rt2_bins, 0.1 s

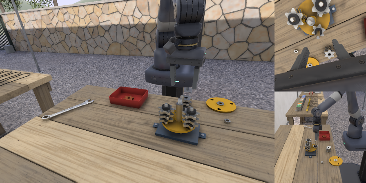R 448 164 981, 0 0 -100, -12 -99 0, 62. Base. Camera 947 231 1210, -80 -39 -46, -41 91 -7

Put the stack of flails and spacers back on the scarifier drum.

0 113 128 121 128 128 128 111 128 128 128
